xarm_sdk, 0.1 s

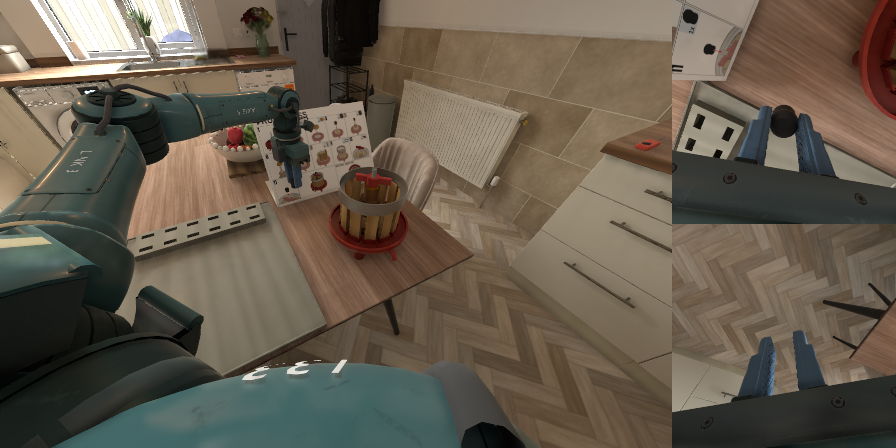R 399 -299 277, 0 0 -100, 0 100 0, 20. L 562 392 150, 0 0 -100, -35 -94 0, 25. Base. Head 26 43. Camera 104 36 506, 66 32 -68, 43 -90 0
right.set_servo_cartesian([399.2, -299.1, 277.1, 179.9, 0.2, -179.8])
right.set_gripper_position(153)
left.set_servo_cartesian([562.0, 391.9, 150.1, -179.8, -0.1, -20.6])
left.set_gripper_position(196)
base.move(0.0, 0.0, 0.0)
head.move(25.7, 43.0)

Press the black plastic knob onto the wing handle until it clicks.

right.set_servo_cartesian([399.3, -299.3, 276.9, 179.9, 0.2, -179.8])
left.set_servo_cartesian([569.0, 350.1, 179.9, -180.1, 0.2, -15.2])
left.set_gripper_position(0)
base.move(0.1, 0.0, 0.0)
head.move(25.6, 43.0)
